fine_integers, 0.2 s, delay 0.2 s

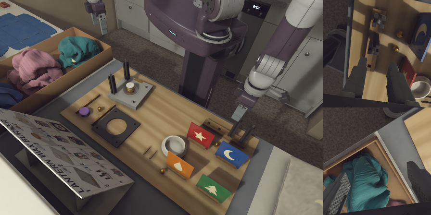R 312 -287 207, 0 0 -100, 0 100 0, 94. L 102 431 174, 1 -2 -100, 94 35 0, 34. Base. Camera 595 617 720, -39 -50 -78, -83 56 6
31203,-28697,20656,-1,-31403,12,9400,10158,43102,17370,17743,25632,-181,3433,0,0,0

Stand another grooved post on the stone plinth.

31205,-28733,20647,-1,-31408,27,9400,8745,44425,16993,17936,25738,-155,3433,16,4,-1
